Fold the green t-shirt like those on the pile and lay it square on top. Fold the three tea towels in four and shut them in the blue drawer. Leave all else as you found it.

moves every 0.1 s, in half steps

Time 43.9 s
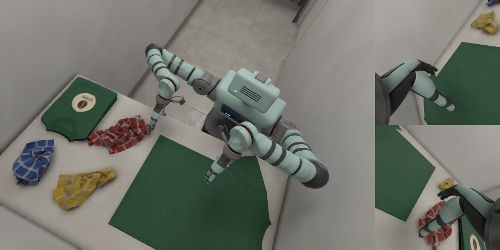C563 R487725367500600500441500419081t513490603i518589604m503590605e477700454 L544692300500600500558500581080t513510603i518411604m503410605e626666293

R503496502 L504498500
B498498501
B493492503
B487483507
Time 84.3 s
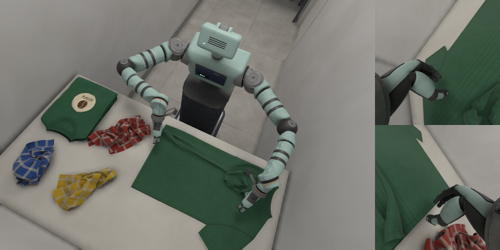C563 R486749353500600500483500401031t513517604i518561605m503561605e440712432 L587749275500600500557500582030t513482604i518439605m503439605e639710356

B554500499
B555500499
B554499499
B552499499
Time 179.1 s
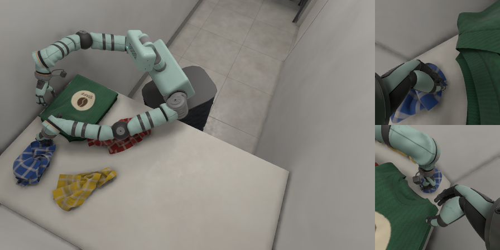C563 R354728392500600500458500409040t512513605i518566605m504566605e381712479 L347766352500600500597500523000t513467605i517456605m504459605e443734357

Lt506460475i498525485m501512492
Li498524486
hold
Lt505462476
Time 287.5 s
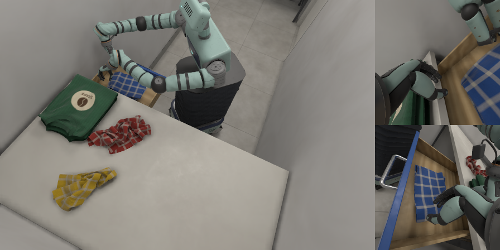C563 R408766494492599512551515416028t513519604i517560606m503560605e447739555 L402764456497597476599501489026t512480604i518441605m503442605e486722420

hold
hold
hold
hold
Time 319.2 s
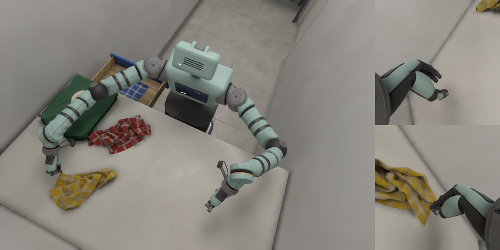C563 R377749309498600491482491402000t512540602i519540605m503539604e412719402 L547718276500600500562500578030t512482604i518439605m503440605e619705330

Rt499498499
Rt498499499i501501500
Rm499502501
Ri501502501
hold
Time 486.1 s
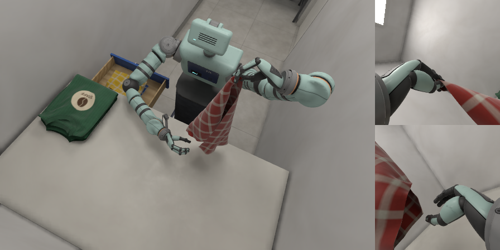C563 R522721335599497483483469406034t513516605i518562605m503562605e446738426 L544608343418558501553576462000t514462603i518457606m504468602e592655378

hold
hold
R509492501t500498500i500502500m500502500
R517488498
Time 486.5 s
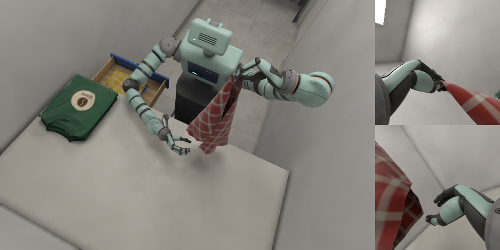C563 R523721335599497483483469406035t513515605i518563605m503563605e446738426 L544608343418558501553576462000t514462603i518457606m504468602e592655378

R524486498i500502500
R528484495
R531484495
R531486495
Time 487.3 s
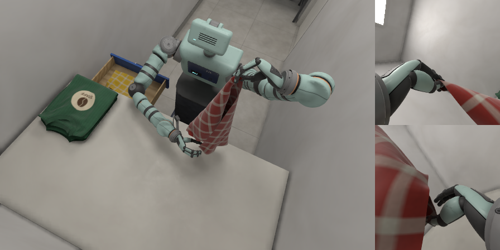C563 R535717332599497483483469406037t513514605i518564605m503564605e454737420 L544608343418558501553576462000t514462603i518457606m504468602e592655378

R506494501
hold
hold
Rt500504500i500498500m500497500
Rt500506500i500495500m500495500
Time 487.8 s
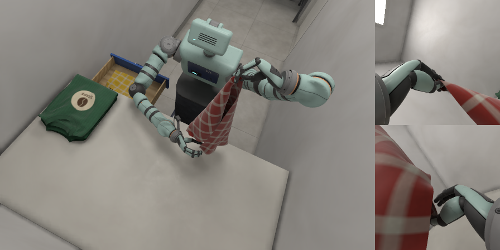C563 R536717331599497483483469406035t513516605i518563605m503563605e455737419 L544608343418558501553576462000t514462603i518457606m504468602e592655378

Rm500495500
Rt500505500i500495500m500495500
Rt500505500i500495500m500495500
Ri500495500m500495500
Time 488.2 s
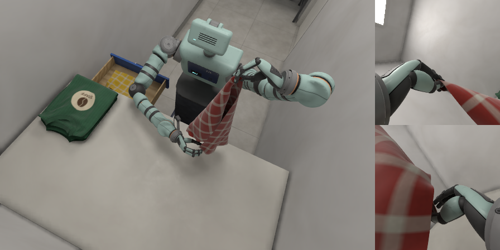C563 R536717331599497483483469406022t513522605i518557605m503557605e455737419 L544608343418558501553576462000t514462603i518457606m504468602e592655378

Rt499504500i500495500m500495500
Rt499504500i500495500m500495500
Rt500505500i500495500m500495500
Rt500505500i500495500m500495500
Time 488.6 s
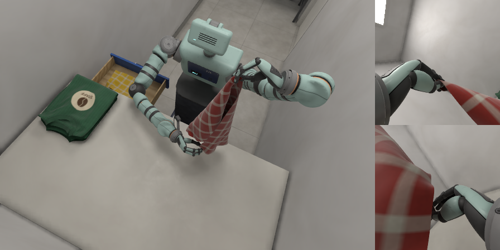C563 R536717331599497483483469406011t513527605i518551605m503551605e455737419 L544608343418558501553576462000t514462603i518457606m504468602e592655378

Rt500505500i500495500m500494500
Rt500505500i500495500m500494500
Rt500505500i500495500m500494500
Rt500506500i500494500m500494500
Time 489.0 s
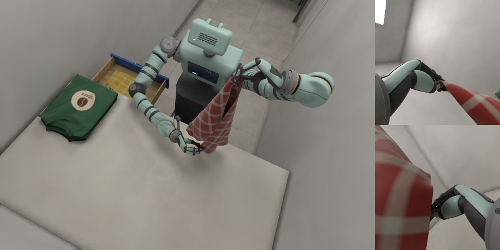C563 R536717331599497483483469406000t513533605i518545606m503544606e455737419 L544608343418558501553576462000t514462603i518457606m504468602e592655378

Rt500506500i500494500m500494500
Rt500507499i500493498m500495499
Ri500496499m500497499
Rt502520492i498488495m501493496
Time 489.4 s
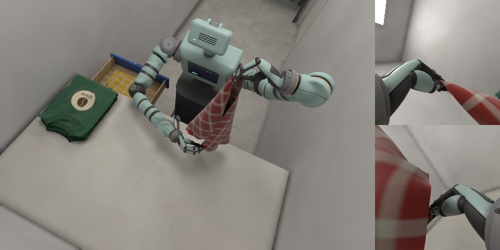C563 R536717331599497483483469406000t513533606i518543606m503541607e455737419 L544608343418558501553576462000t514462603i518457606m504468602e592655378

Rt504533484i497479490m501488493
Rt506540475i497473484m502485490
hold
Rt506540475
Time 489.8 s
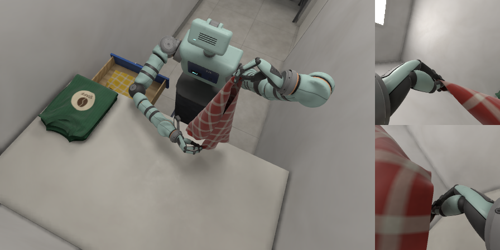C563 R536717331599497483483469406000t512536605i518541605m503537604e455737419 L544608343418558501553576462000t514462603i518457606m504468602e592655378

Rt506539476m501489493
hold
hold
hold
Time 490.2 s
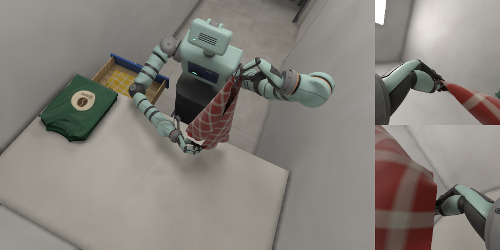C563 R536717331599497483483469406000t512536605i518541605m504538605e455737419 L544608343418558501553576462000t514462603i518457606m504468602e592655378

hold
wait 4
R484492500500504504500 L503500502502498501500
R465488496499510509500 L508500498503494502500
R449482496499514513500 L513502494508490502500
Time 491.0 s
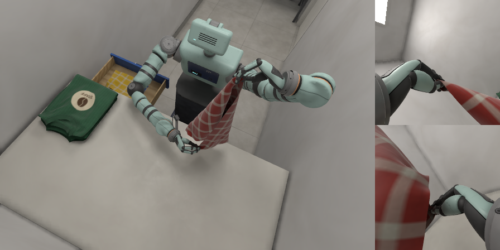C563 R532716331598500480481468407000t512536605i518541605m504538604e452735420 L545608342418557500553577464000t514462603i518457606m504468602e591657377

R439478497498518515500 L515506490510490503500
R437476501499520518500 L518508489510488503500
R442474508500520521500 L520508486512486503500
R447474516500520521500 L521510484514486504500
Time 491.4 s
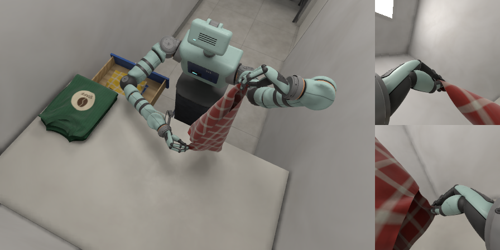C563 R518712330593513466472465411000t513537605i518541605m504537604e443728425 L549610338417555497554581476000t514462603i518457606m504468602e588663371

R451474518500520521500e462452526 L521512484513484505500
R453474517501520522500 L521514484513482505500
R453474517501520522500 L522516482514482504500
R457474519501520522500 L520516481514482504500
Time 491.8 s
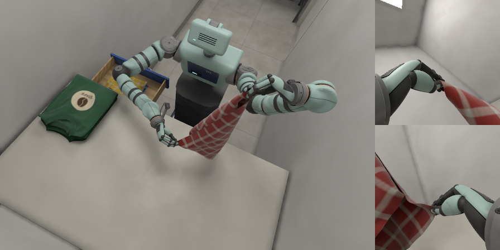C563 R507707333583528452465460415000t512537605i518541605m504537604e435717431 L553614334416553491553584492000t515462603i518457606m504468602e587671366

R460474521500520523500 L520518481514482504500
R464472523500520523500 L522518482513482505500
R465472521503518523500 L522520482513478505500
R467470520503516523500 L521522484514476504500
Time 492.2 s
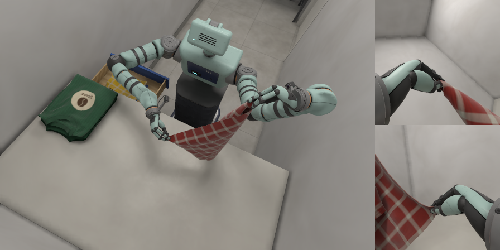C563 R498703337569542441459455421000t512537605i518541605m504537604e431705438 L558618329416551483550586509000t515462603i518457606m504469602e588680362

R469470521503516523500e493444524 L518522485516476505500
R469472521503516523500e496444523 L518524485514474504500e495538488
R471472522503516523500 L518526485514474504500e493538489
R474472522503516523500 L518528485513474505500
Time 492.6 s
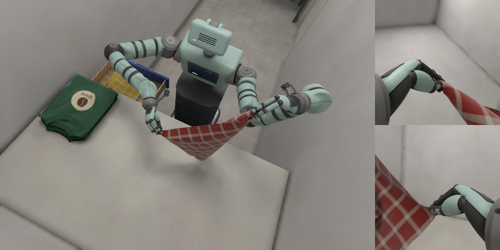C563 R491697341553553434458449425000t512537605i518541605m504537604e429693444 L562624324418551473544585528000t515462603i518456606m504469601e587688359

R475470520503518523500 L519530483511476504500
R476468521505516524500 L519532483511476502500
R476468521504516525500 L518534485510478499500
R479468520504516525500 L518536485508480498500
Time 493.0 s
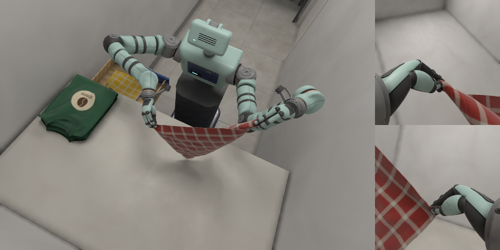C563 R484691345534563430458444429000t512537605i518541605m504537604e430685448 L566632319423552463536583542000t515462603i518456606m504469601e588697357

R479470520504516525500 L519540483509480496500e503538495
R481468521504516525500 L519546483507480495500e500542496
R482468520504516525500t506537476 L516548484506480494500e500546496
R485470519504516525500i496475485 L513550485507480495500e502548497
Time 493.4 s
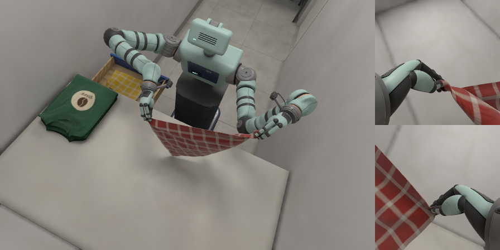C563 R479685349513570430461438432000t512537605i518541605m504537604e432678450 L570643315431556454531580552000t515462603i518456606m504469601e589706355

R486472517504516525500 L512552486507482495500e504548498
R488472516503516523500 L513556489507488492500e505546499
R491474516503514523500 L515558490509494489500e509544501
R494476515503514523500 L512558491509498489500e511542502
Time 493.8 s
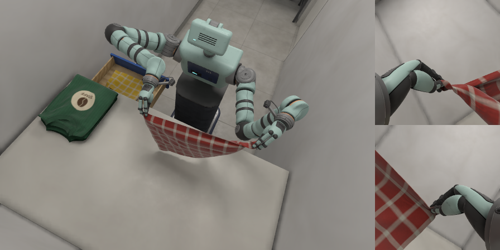C563 R476680352492572431465433434000t512538605i518541605m504537604e435672451 L573656311439563451529575559000t515462603i518456606m504469601e591716355

R494478515504514521500 L511562493509500489500e510546503
R495480513502512520500 L510562494509500489500e509546505
R496480511503510518500 L507558495508498491500e506544506
R498486508504508514500 L506546497505498491500
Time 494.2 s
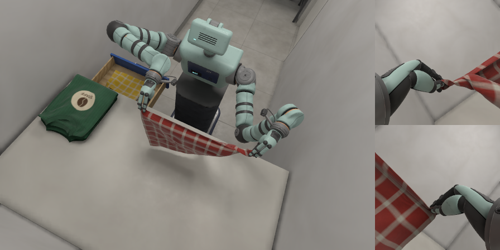C563 R474676355475572435470430435000t512538605i518541605m504538604e438668450 L575671309444570454534569564000t516461603i518456606m504470601e593726356

R499490506501506510500 L504528500503500495500
R499494506500504504500 L503510502
L501500503501500498500
hold
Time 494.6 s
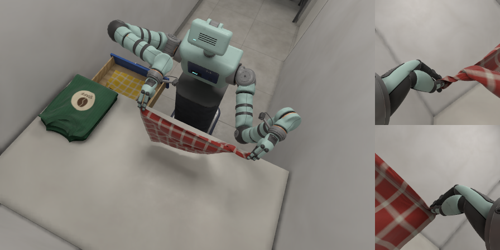C563 R474675355470571436471429436000t512538605i518541605m504538604e439667450 L575676309446572455536567565000t516461603i518455606m504470601e594729357

hold
hold
hold
hold
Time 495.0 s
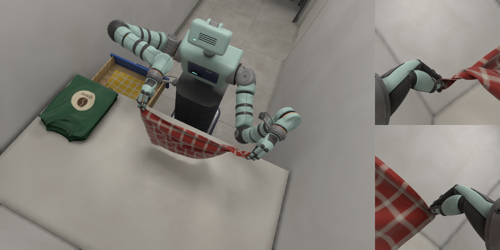C563 R474675355470571436471429436000t512538605i518541605m504538604e439667450 L575675309447572455536567565000t516461603i518455606m504470601e594729357

hold
hold
hold
hold
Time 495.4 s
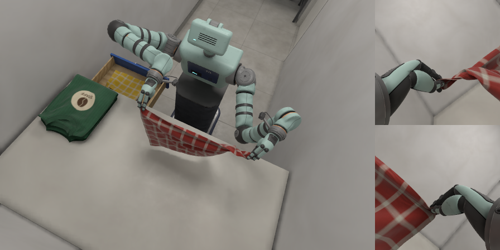C563 R474675355470571436471429436000t512538605i518541605m504538604e439667450 L575675309446572455536567565000t516461603i518455606m504470601e594729357

hold
hold
hold
hold
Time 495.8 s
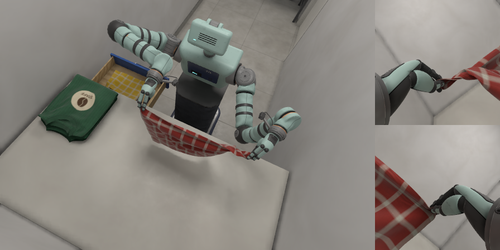C563 R474675355470571436471429436000t512538605i518541605m504538604e439667450 L575675309446572455536567565000t516461603i518455606m504470601e594729357

hold
hold
hold
hold
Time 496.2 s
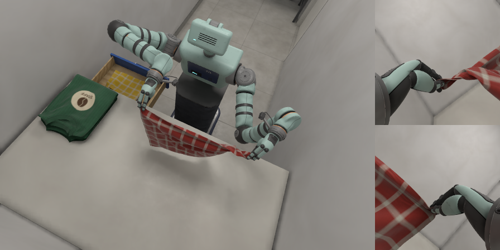C563 R474675355470571436471429436000t512538605i518541605m504538604e439667450 L575675309446572455536567565000t516461603i518455606m504470601e594729357

hold
hold
hold
hold
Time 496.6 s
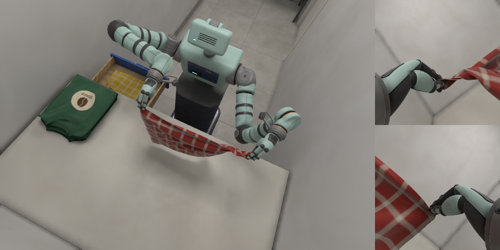C563 R474675355470571436471429436000t512538605i518541605m504538604e439667450 L575675309446572455536567565000t516461603i518455606m504470601e594729357

hold
R498478503499502502500 L484502512499504497500
R495456504499504502500 L463510520500508493500
R494438503497504501500 L447518527499512490500e474518506
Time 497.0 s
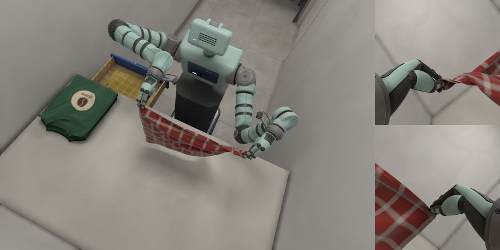C563 R473671355469570436470429436000t512538605i518541605m504538604e440666450 L571677310447573457539566564000t515461603i518455606m504470601e593730357

R491428504497506501500 L436522530497514489500e467520509
R491426504497506501500 L431522532498516487500e469520510
R493424505497506501500 L432522534498516487500e471518511
R493426505497506501500 L432522534498516487500e471518511
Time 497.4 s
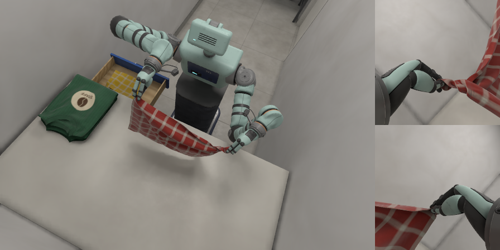C563 R471655355466570436468428438000t512538605i518541605m504538604e443661450 L557683317449577461552563558000t515461603i518456606m504470601e587734359

R493428505497506501500 L432520534498516487500e468514512
R493430505496506502500 L431520532498516487500e468512512
R493430505498508503500 L430520533498516487500e467512513
R492432507497508501500 L432520534500516488500e464510514
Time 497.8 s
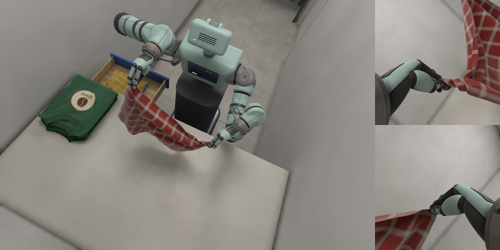C563 R469640356462568438466427441000t512538605i518541605m504538604e448657449 L541688324453581465564558550000t515461603i518456606m504470601e580737361

R495432509497506501500 L432520534500514488500e464510514
R493434508496508502500 L432520534500514488500e463510516
R493436508496508502500 L432518537499514490500
R494436506496508502500 L433516540499514490500
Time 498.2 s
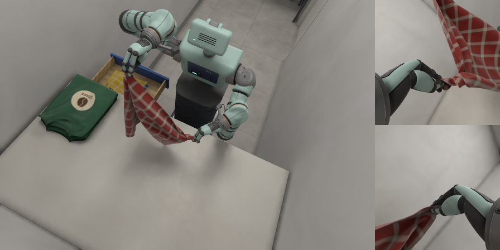C563 R467626357459567439463426444000t512538605i518541605m504537604e455652448 L526694332457585469574553542000t515461603i518455606m504470601e573739365

R494438506496508502500 L434516538497514489500
R493440508496508502500 L436516539497512489500e482504511
R493440508496508502500 L435518541499512490500e486502508
R494440506496508502500 L435516541499514490500e484500507
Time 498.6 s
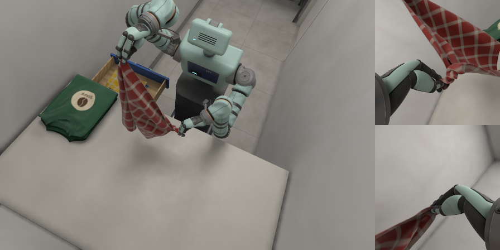C563 R465613358454566440461425447000t512538605i518541605m504537604e463648446 L511698340462588472582547534000t515461603i518455606m504470601e568739367

R494444506496506502500 L439514541498514492500e493494500
R496458507496506502500 L453512533500510493500e496494500
R497472505 L470506520500506496500
R500484504 L487500511
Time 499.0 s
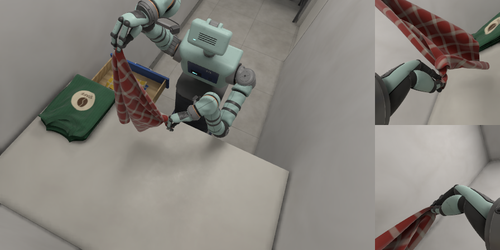C563 R464604358451565441459424450000t512538605i518541605m504537604e471646444 L500701347465590474586542528000t515461603i518456606m504470601e566737367

L497498505
hold
hold
hold
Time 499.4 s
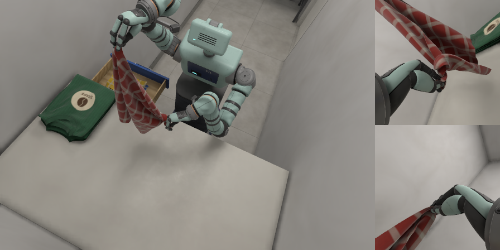C563 R464604358451564441459423450000t512538605i518541605m504537604e471646444 L500701347464590474586542527000t515461603i518456606m504470601e566737368

hold
hold
R503496502 L502498501
hold
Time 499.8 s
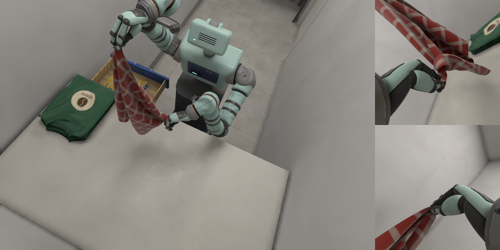C563 R464604358451564441459423450000t512538605i518541605m504537604e471646443 L500702347464590474586542527000t515461603i518456606m504470601e566737368

L503496502
hold
hold
hold
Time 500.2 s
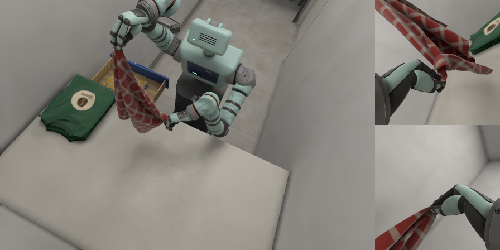C563 R464603358451564441459423450000t512538605i518541605m504537604e472646443 L500701347464590474586542527000t515461603i518456606m504470601e566737367

hold
hold
hold
hold
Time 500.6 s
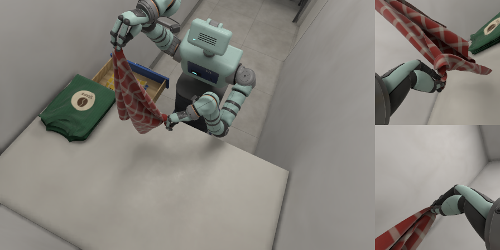C563 R464603358451564441459423450000t512538605i518541605m504537604e472646443 L500701347464590474586542527000t515461603i518456606m504470601e566737367

hold
hold
hold
hold
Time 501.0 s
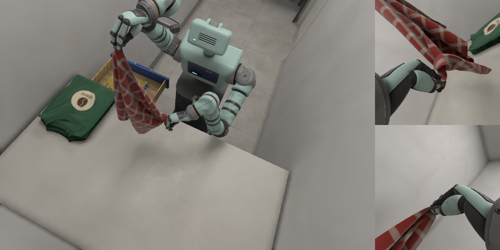C563 R464603358451564441459423450000t512538605i518541605m504537604e472646443 L500701347464590474586542527000t515461603i518456606m504470601e566737367

hold
hold
hold
hold
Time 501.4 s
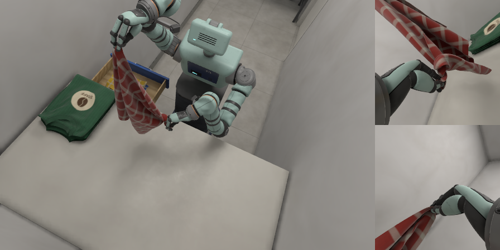C563 R464603358451564441459423450000t512538605i518541605m504537604e472646443 L500701347464590474586542527000t515461603i518456606m504470601e566737367

Lt502476486i497523488m500499500
Lt499497497i499505497m499485504
Lt498519502i500487500m499474506
Lt497525502i501483499m499472504
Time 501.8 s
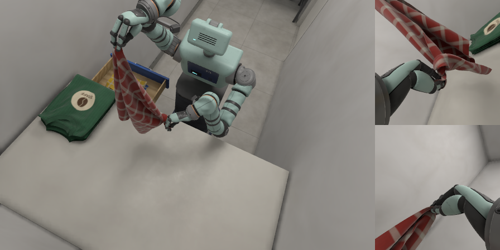C563 R464603358451564441459423450000t512538605i518541605m504537604e472646443 L500701347464590474586542527000t515463602i518452606m503459603e566737367

Lt497526501i499482498m501477501
Lt499514500i499490499m500487499
Lt500504500i499497500m500495500
Lt500499501
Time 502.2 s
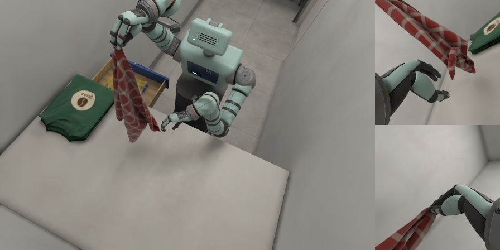C563 R464603358451564441459423450000t512538605i518541605m504537604e472646443 L500701347464590474586542527037t512486604i518436605m503436605e566737367

Lt500498500
hold
hold
hold
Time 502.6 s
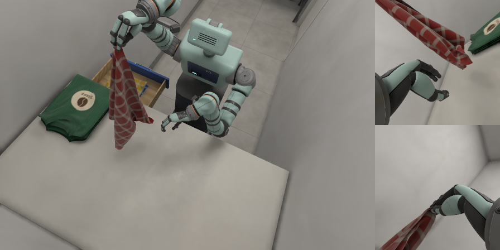C563 R464603358451564441459423450000t512538605i518541605m504537604e472646443 L500701347464590474586542527034t513484604i518437605m503437605e566737367

hold
hold
hold
hold
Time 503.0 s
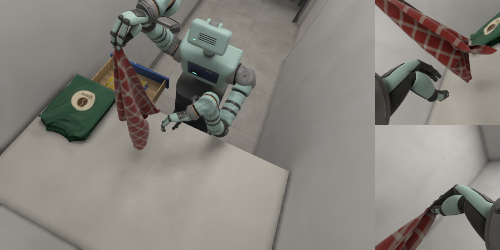C563 R464603358451564441459423450000t512538605i518541605m504537604e472646443 L500701347464590474586542527034t513484604i518437605m503437605e566737367

hold
hold
hold
hold
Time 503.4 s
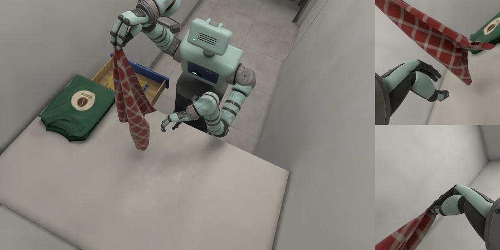C563 R464603358451564441459423450000t512538605i518541605m504537604e472646443 L500701347464590474586542527034t513484604i518437605m503437605e566737367

hold
hold
hold
hold
